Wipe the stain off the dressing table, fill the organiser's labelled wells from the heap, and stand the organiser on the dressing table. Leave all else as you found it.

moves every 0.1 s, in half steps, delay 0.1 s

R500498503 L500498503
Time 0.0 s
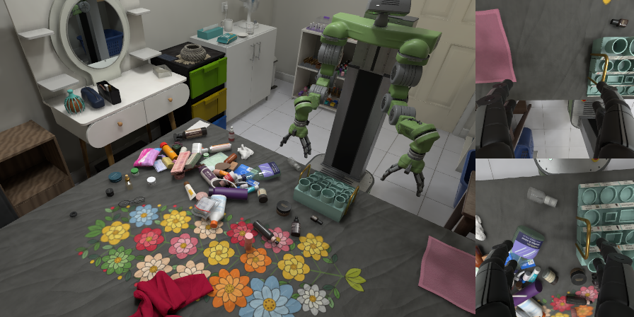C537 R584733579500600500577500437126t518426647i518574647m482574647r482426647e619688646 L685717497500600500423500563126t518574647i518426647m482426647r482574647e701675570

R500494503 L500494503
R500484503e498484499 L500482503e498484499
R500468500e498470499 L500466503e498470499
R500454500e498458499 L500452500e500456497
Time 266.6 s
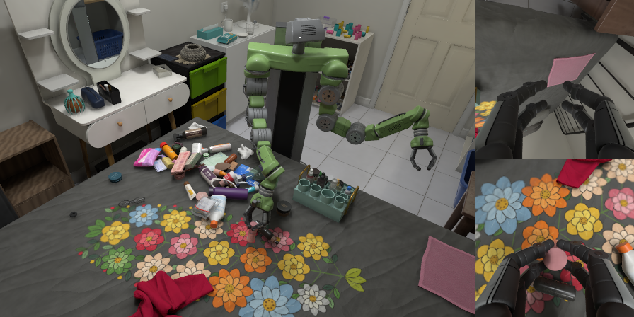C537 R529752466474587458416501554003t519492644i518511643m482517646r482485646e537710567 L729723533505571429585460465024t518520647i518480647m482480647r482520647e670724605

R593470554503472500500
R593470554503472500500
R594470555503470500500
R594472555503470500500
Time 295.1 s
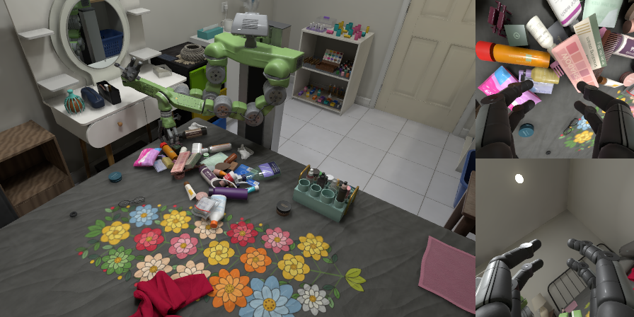C537 R372649625530447421451562439040t518472647i518528646m482528647r482472647e425710677 L413746610502599483566486426068t518542647i518458647m482458646r482542647e488696620

R424522541540554499500 L483514605516530500500
R422524547539554496500e498498540 L488518599516528500500e492498519
R421526554538554495500 L494518579513522500500
R422526560536554494500 L499514554508514499500
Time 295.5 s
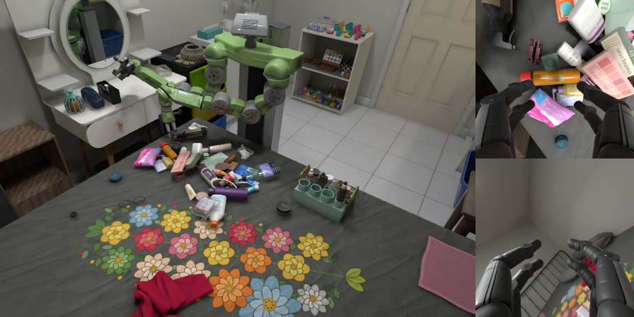C537 R356655633500468405437574475040t518472647i518528646m482528647r482472647e425709683 L410750629500600492552493415068t518542647i518458647m482458646r482542647e486695625

R425524565536554494500 L500506528
R428528570535554493500 L502500510503502503500
R433528574532552493500 L503498500
R436528577530552492500
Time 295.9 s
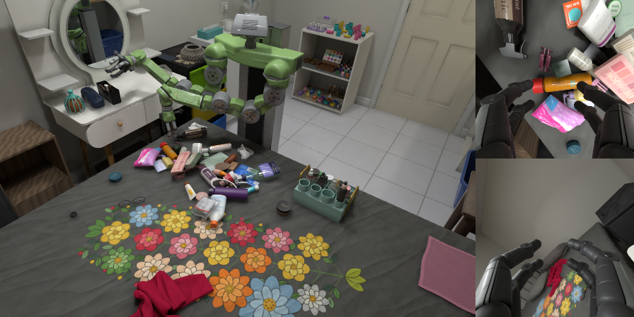C537 R339662648462493408440578519040t518472647i518528646m482528647r482472647e426707690 L410751635500600495548496412068t518542647i518458647m482458646r482542647e486696628

R440528578528550492500e514482509 Le494504501
R450530576525546492500e513484506
R464524561521536494500e509492502
R478518542515526494500e503500503
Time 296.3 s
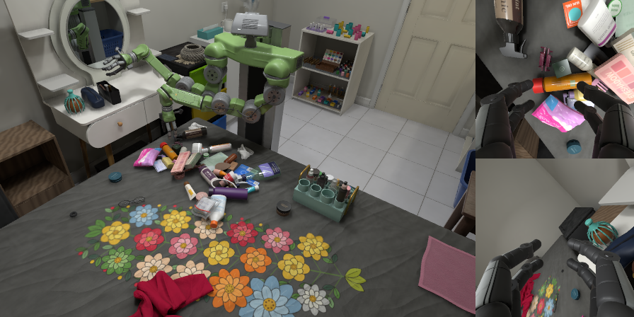C537 R326669666432514428458574553040t518472647i518528646m482528647r482472647e429704693 L410751634500600495548496412068t518542647i518458647m482458646r482542647e486697628

R489508519 L502498501500500500500
R498502506503504500500
hold
R504498498 L503498500
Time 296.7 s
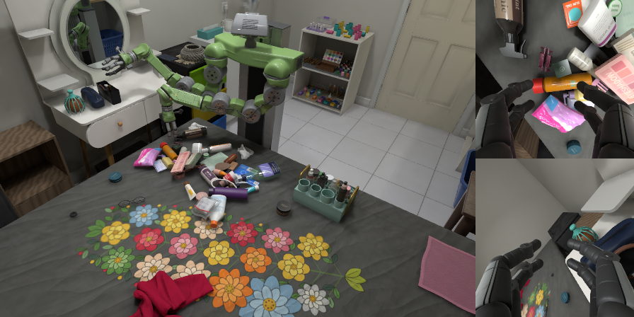C537 R324671669428517432462572558040t518472647i518528646m482528647r482472647e429704693 L409751634500600495548496412068t518542647i518458647m482458646r482542647e486697628

hold
hold
R504498498
R505496497
R505496497
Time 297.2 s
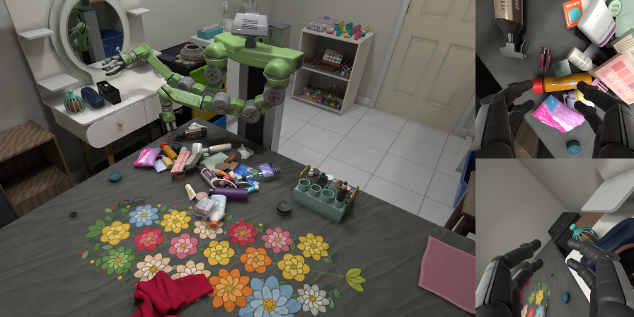C537 R324671668428517432462572558040t518472647i518528646m482528647r482472647e429704693 L409751634500600495548496412068t518542647i518458647m482458646r482542647e486697628

hold
hold
hold
B494500500
B480501499
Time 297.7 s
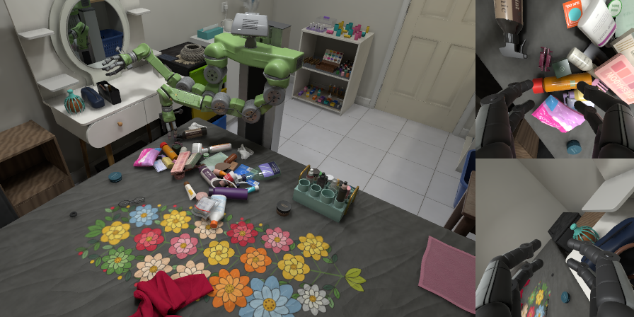C537 R324670668428517432462572558040t518472647i518528646m482528647r482472647e429704692 L409751634500600495548496412068t518542647i518458647m482458646r482542647e486697628

R505496504 B464502499
B451503498
B444503498
B443503498
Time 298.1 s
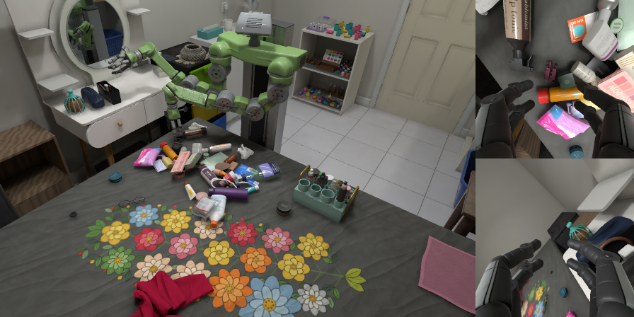C537 R334670681428517433462572558040t518472647i518528646m482528647r482472647e442704708 L420751647500600496547496412068t518542647i518458647m482458646r482542647e498697643

B447502499
B456502499
B470502499
B487501499
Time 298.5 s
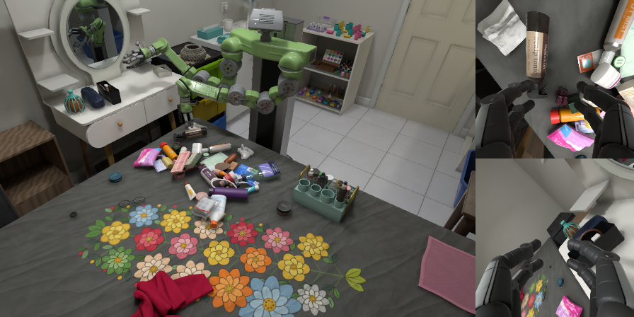C537 R347670697428517433463572558040t518472647i518528646m482528647r482472647e452704720 L432751662500600495547496412068t518542647i518458647m482458646r482542647e508697655

hold
hold
hold
hold
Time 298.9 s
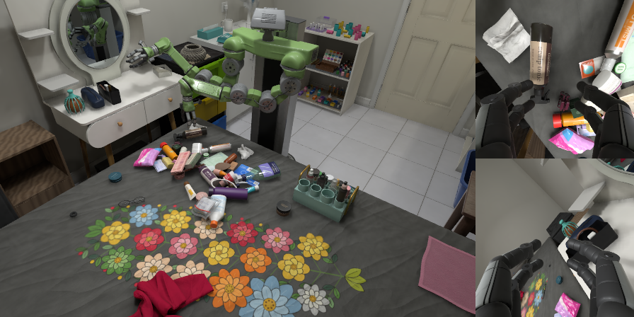C537 R348671699428517433463572559040t518472647i518528646m482528647r482472647e454704723 L434751664500600496547496412068t518542647i518458647m482458646r482542647e510697657

hold
hold
hold
hold
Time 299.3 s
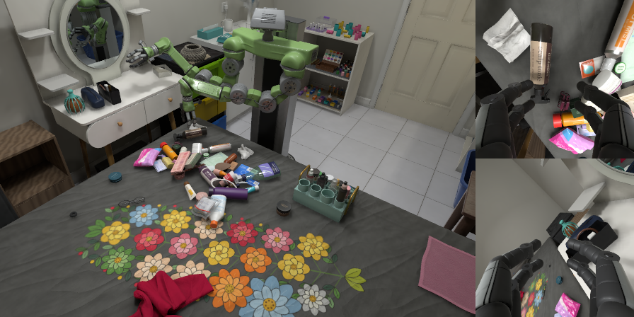C537 R349670700428517433463572558040t518472647i518528646m482528647r482472647e454704723 L434751665500600495547496412068t518542647i518458647m482458646r482542647e510697657

hold
hold
L504506511502502501500
L504514524503506500500
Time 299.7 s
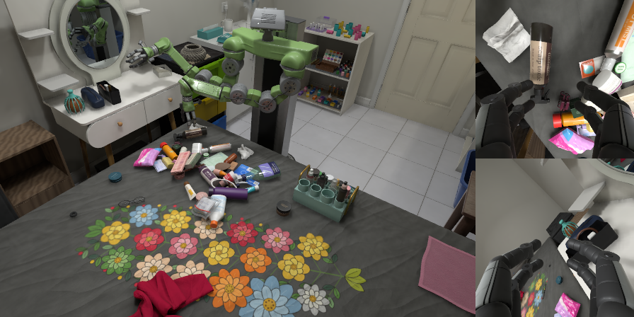C537 R349671699428517433463572558040t518472647i518528646m482528647r482472647e454704723 L434751665500600496547496412068t518542647i518458647m482458646r482542647e510697657

L505524538504508498500
L504526545506510499500
L504526542506510499500
L504520532504508501500
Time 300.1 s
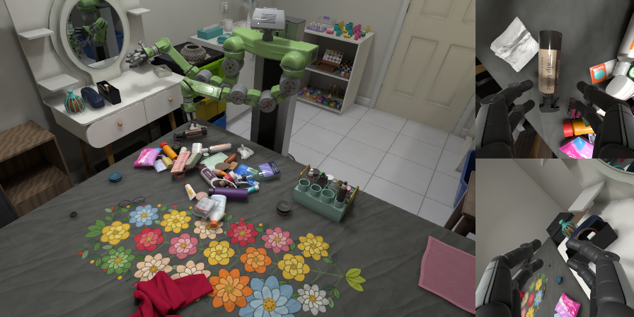C537 R348671699428517433463572558040t518472647i518528646m482528647r482472647e454704723 L434756673500600499541499409068t518542647i518458647m482458646r482542647e510699660

L503508518
L503502505
hold
hold
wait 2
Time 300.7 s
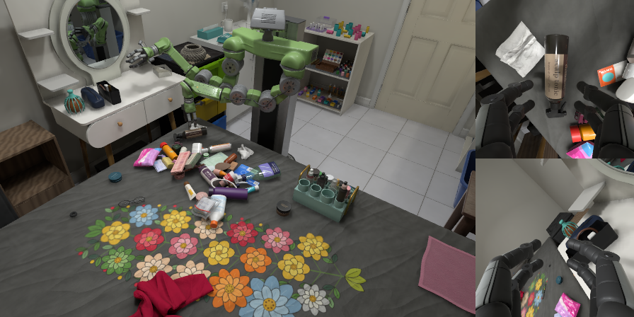C537 R349671699428517433463572558040t518472647i518528646m482528647r482472647e454704723 L434758676500600500539500408068t518542647i518458647m482458646r482542647e510700661

hold
L504514498
L504532498
L507552498
L505560497
L504562498
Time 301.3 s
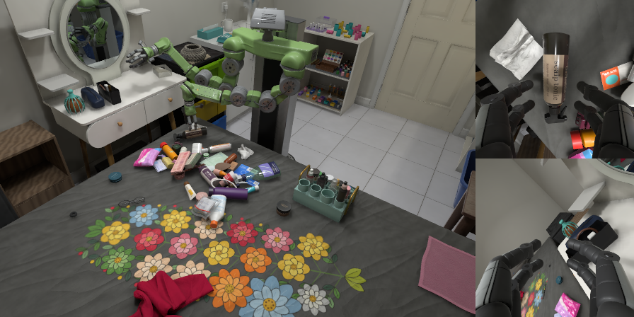C537 R349671699428517433463572559040t518472647i518528646m482528647r482472647e454704723 L435765676500600500539500408068t518542647i518458647m482458646r482542647e511703661

L503556500
L503542500
L503530500
L503514500
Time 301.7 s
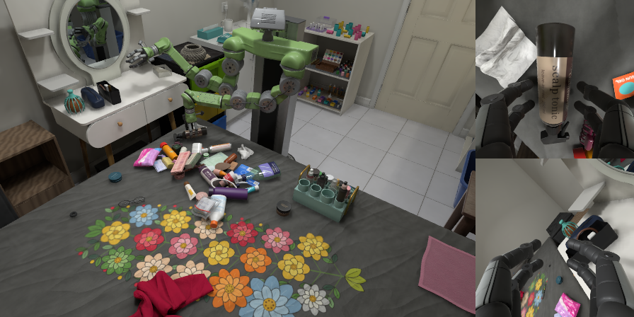C537 R348671699428517433463572559040t518472647i518528646m482528647r482472647e454704723 L435777676500600500539500408068t518542647i518458647m482458646r482542647e511709661

hold
hold
hold
Lt500495500i500505500m500505500r500495500
hold
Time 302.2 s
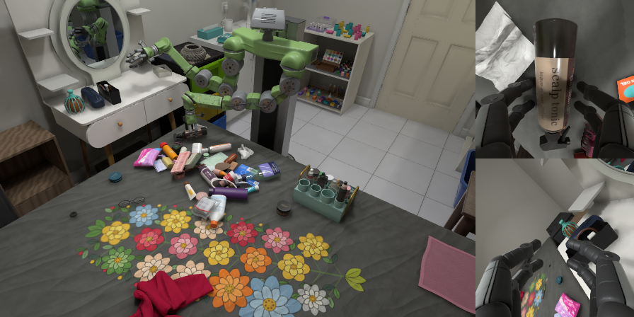C537 R349671699428517433463572558040t518472647i518528646m482528647r482472647e454704723 L435779676500600500539500408068t518542647i518458647m482458646r482542647e511710661

Lt500495500i500505500m500505500r500495500
Lt500495500i500505500m500505500r500495500
Lt500495500i500505500m500505500r500495500
Lt500495500i500505500m500505500r500495500
